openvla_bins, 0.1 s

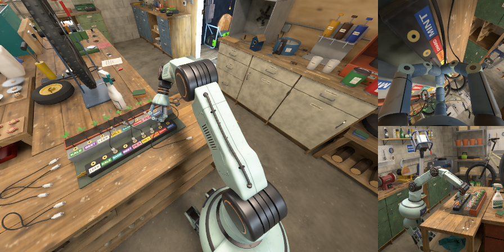R -170 -25 699, -20 97 16, -21 11 -97, 1, tips 0 -8 130, 9 2 133, -8 2 133. Base. Camera 1510, 0 -63 -78

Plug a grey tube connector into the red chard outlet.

128 130 131 128 128 128 0 128 128 128 128 128 128 128 128 128 128 128 128
